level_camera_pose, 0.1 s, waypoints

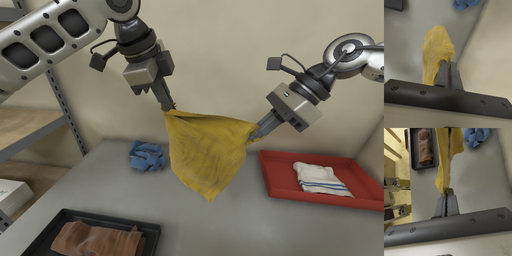R 145 214 315, -58 81 5, 9 0 100, 2. L -59 153 363, 25 92 30, 11 -34 93, 5. Base. Head -6 32. Camera 513, 0 52 85, 100 0 0
R536553329442581505509500600002 L485538341525592530511466593005 B500500500 E500500

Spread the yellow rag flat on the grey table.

R536554329441581505508500600000 L485538341525592531511466593007 E502503
